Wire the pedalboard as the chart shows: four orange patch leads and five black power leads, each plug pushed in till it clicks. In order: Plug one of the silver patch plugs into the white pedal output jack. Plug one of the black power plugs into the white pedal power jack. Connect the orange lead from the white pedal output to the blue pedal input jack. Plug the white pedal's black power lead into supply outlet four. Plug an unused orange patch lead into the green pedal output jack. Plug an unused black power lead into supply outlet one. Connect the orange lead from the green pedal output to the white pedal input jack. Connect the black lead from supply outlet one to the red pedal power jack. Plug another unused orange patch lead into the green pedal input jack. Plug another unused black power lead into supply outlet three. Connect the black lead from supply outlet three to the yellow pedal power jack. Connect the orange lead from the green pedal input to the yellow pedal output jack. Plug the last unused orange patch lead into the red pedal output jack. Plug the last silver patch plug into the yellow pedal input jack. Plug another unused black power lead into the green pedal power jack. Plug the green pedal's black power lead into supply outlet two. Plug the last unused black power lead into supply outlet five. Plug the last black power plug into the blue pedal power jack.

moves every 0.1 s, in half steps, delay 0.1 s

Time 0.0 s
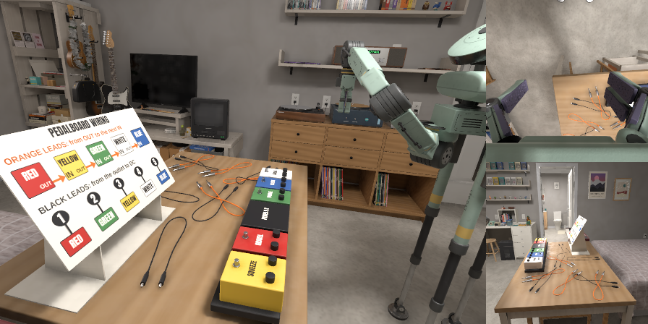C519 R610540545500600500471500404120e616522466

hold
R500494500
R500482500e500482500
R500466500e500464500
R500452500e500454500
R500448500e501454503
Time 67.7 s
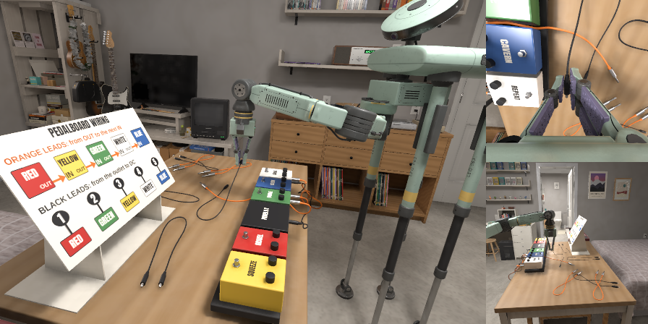C519 R503578478499600500400499508010e584536446

R553502401501450498500e569502462
R556500400499450497500e572500465
R555498402498452499500e569496471
R554500399498450499500e567500474
R552502403501450498500e560502480
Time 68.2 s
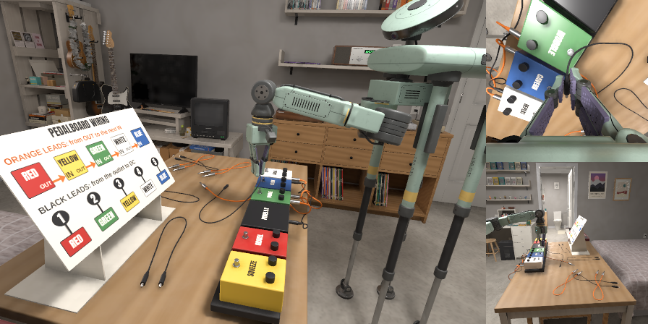C519 R517578451499600500407499463010e603535437

R553500401501450498500e563498483
R555500402500450500500e560496486
R556500400498452499500
R554500399498452499500
R552500403498452499500
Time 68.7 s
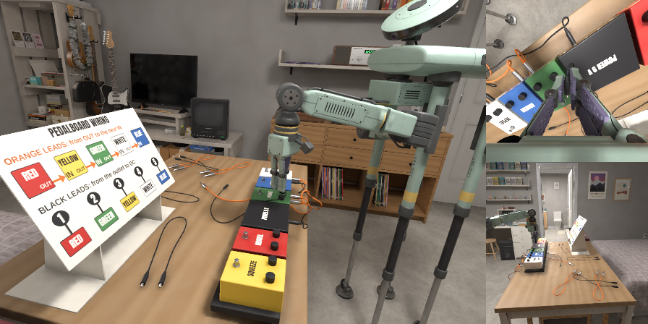C519 R532578425500600500433500426010e619535432

R549500410500454500500e533496496
R545500418500458500500e528492498
R540500428498464499500e521492499
R533502438498468499500
R528506445498472499500
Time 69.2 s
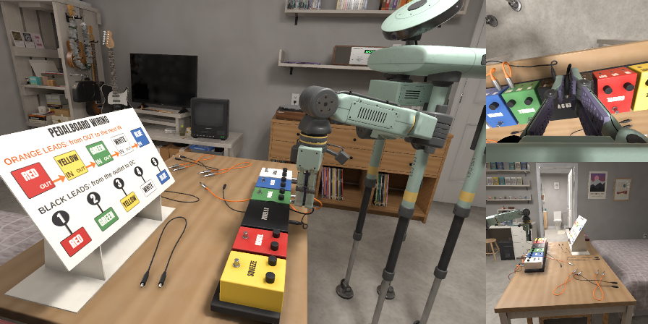C519 R544578403500600501466501406010e628535431

R522514453498476499500
R511528468500484500500
R499540484500492500500
R489552495498496499500
R484556501e492522498
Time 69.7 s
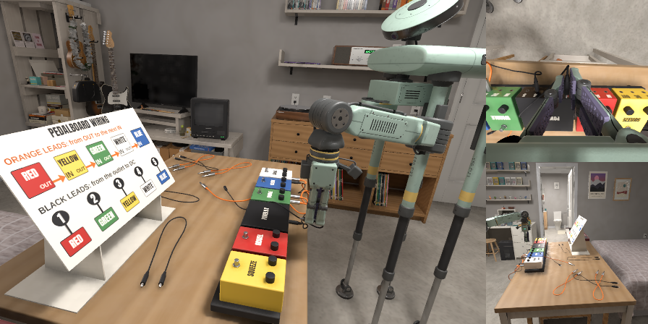C519 R547585394501600501482501402010e629538430

R486554502e498522499
R488548503e498524499
R490536502e494518499
R493524501e496512500
R497510501e500502500
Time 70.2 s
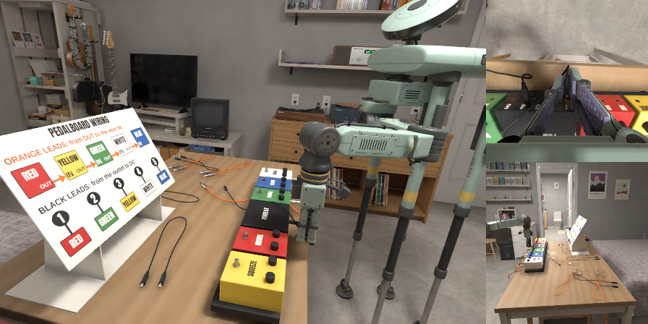C519 R544598394501600500482500402010e627544430

Re500500500
hold
hold
hold
hold
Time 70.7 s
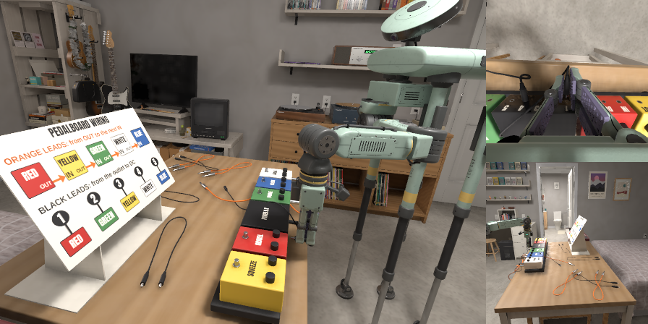C519 R544598395501600500482500402010e626545430

R496500500
R493500501
R488500501
R486500502
R483500503
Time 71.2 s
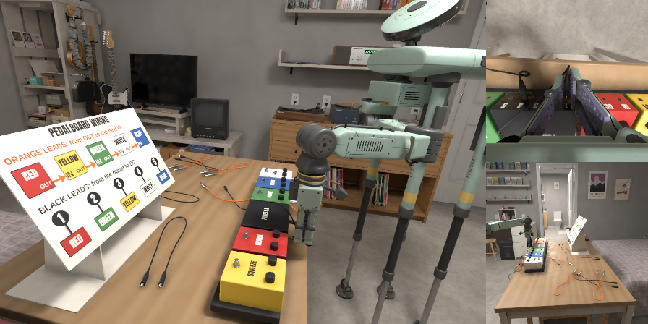C519 R542598395501600500482500402010e625545430

R485498504
R483498503
R480498504
R483498503500500504500
hold
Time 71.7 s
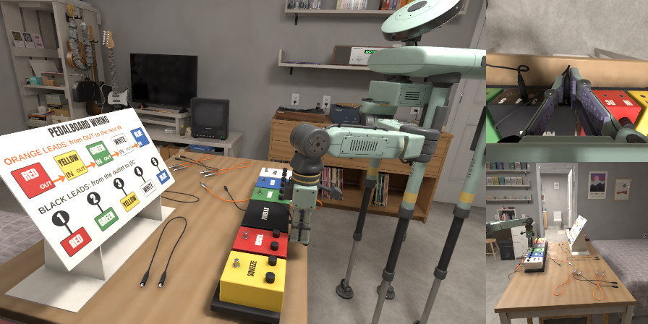C519 R540599395502600500482500402010e621545431

hold
R495498502
R497498501501500503510
R497498501501500503505
R498498499499500502500
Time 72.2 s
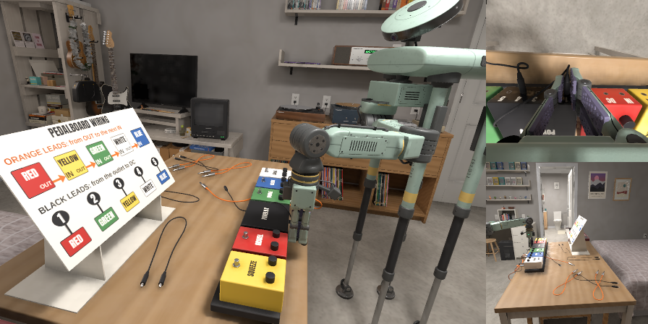C519 R539598396501600500482501402013e621545431

hold
R503498499
R503488499
R503474499
R504454502e504474502
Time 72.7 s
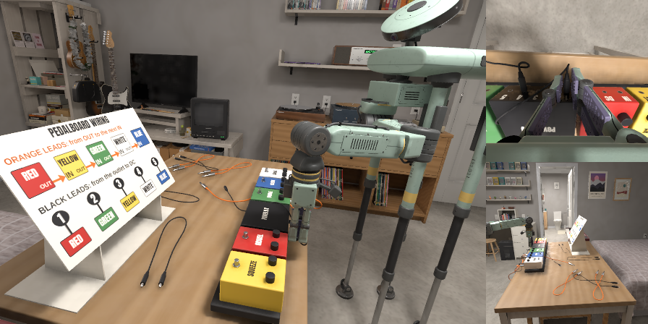C519 R539597395500600500482500402015e622545431

R502438505500502500500e503466504
R491438518500504500500e491464505
R476450537500508500520
R457468559500514500500
R441486578500518500500
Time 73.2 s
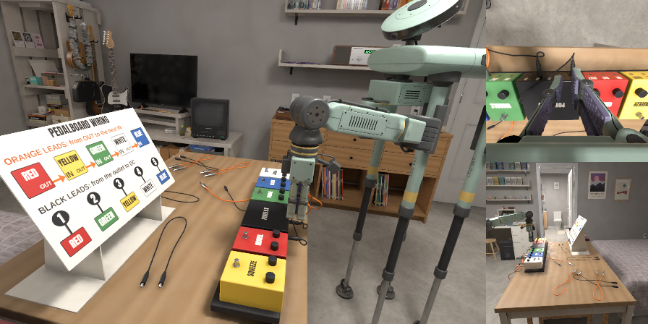C519 R536583401500600500478499402017e621537432

R431496589500520500500e451496510
R428500592500520500500e445492514
R429500590502520501500e441496517
R427500594502522501500e440498520
R430500593502520501500
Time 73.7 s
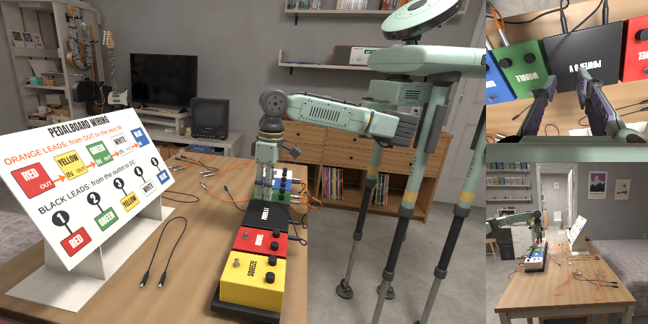C519 R518582424500600500461500408035e608536435

R427500594502520501500
R429500590500520500500
R429500590499522502500e432496537
R428500592499522502500e431496543
R428500592501520503500e429496548
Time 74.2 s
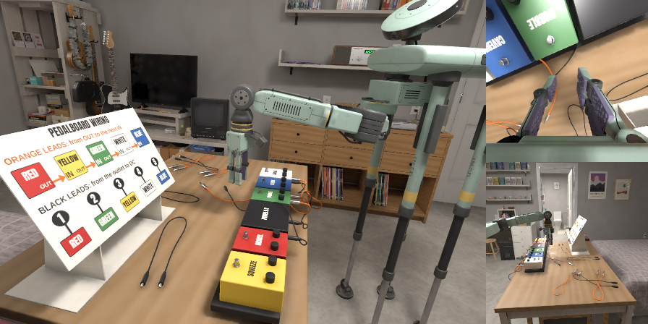C519 R499582449500600500443500417035e590536443

R430502593502520501500e428498555
R431500591499520502500e428500559
R431500591499520502500e429502566
R428502592501520503500e429500575
R434506584501518503500e436500576
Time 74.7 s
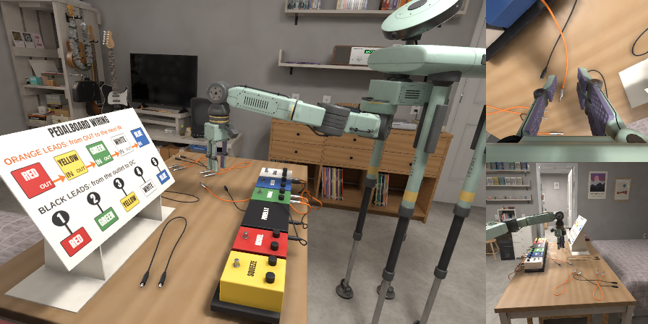C519 R480582474500600501429500430035e570536458

R440510576499518502500
R457526555499514502500
R472544536499508502500
R487554514
R496554505
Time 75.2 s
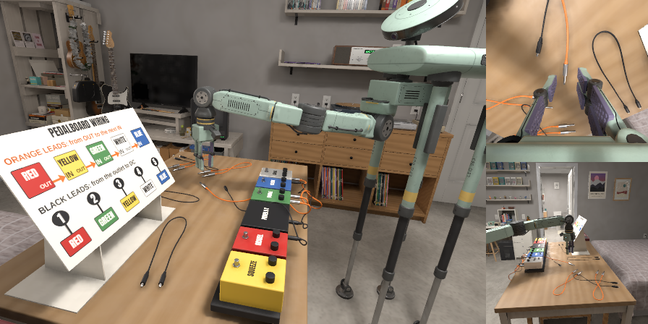C519 R468589489499600501421500439035e557538475

R500542500
R501526498
R500512500
R500504500
hold
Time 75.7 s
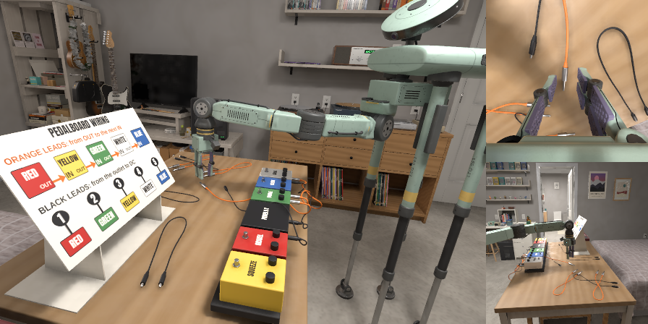C519 R467597489499600501421499438035e557544474

hold
R502514501501506498492
R504532502499512497500e500508500
R505548503499512497500
R504550500500510500500
R503544499
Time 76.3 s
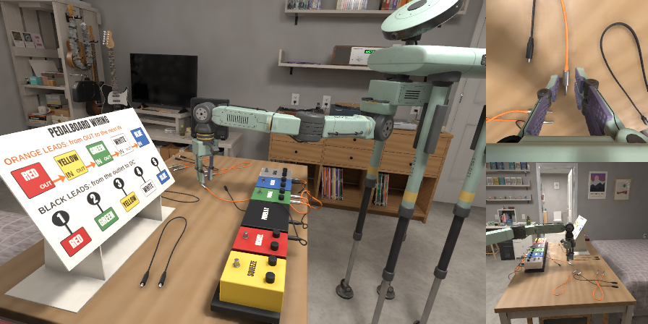C519 R468603490500600500417500444027e557546474

R500532500500502500500
R500516500
hold
hold
R500500500500500500473
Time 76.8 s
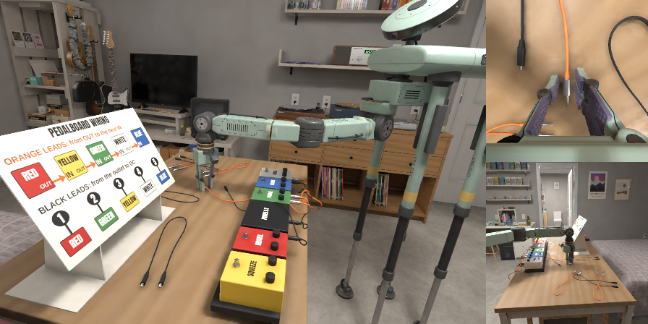C519 R468610489500600500416500446027e557550473

hold
hold
hold
hold
hold
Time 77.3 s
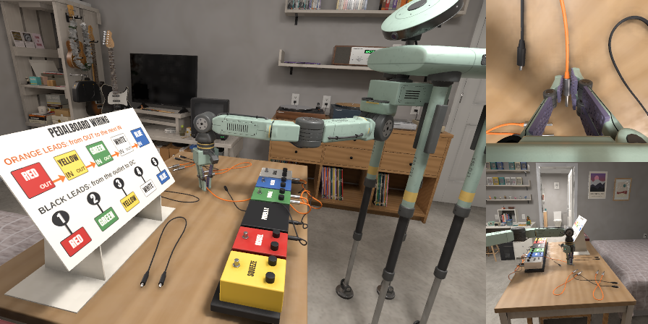C519 R468610489500600500416500446013e557550473

hold
hold
hold
hold
R500488500
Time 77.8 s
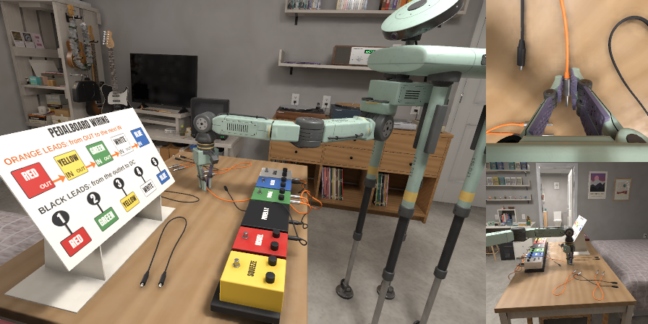C519 R468610489500600500416500446012e557550473

R500472500
R500448500
R502430501
R505416503e504452502
R514412509500498500500
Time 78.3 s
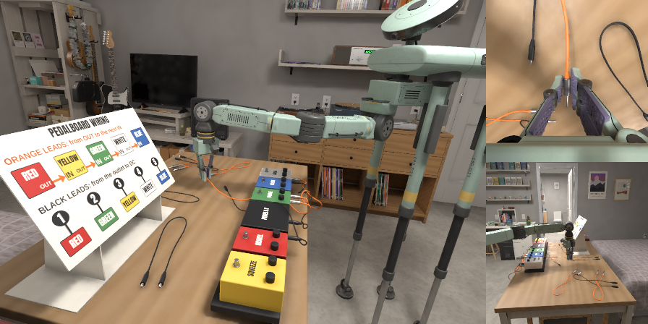C519 R469598490500600501416500446012e557545474

R531414519500496500500
R548418529501494498500
R564422537501494498500e532460464
R574422544501492498500e537456464
R577424547501492498500e533458471
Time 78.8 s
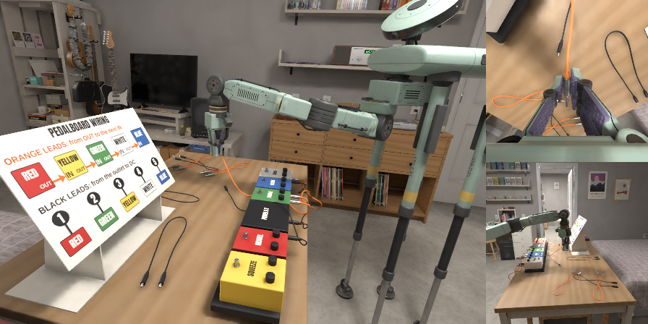C519 R480575497499600500418499442012e563533467

R577424547501492498500e530458479
R577424547502492496500e527460484
R576426545502492496500e525460490
R575426542501492498500e527460490
R575432533501492498500e529462489
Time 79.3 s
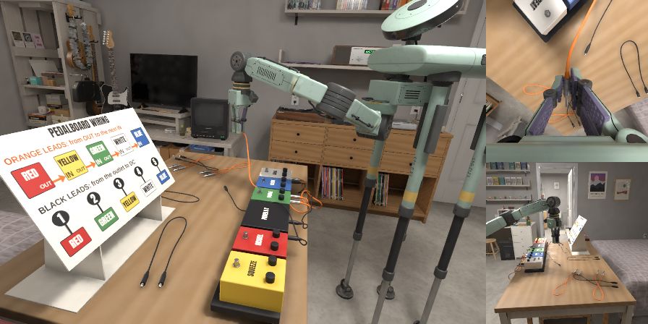C519 R501555509499600500423499436012e572522461

R572446503501492498500e537472478
R565464469501492498500e547484465
R556484433502492496500e558500452
R552496407502492496500e568510444
R549502395501492498500e582504443
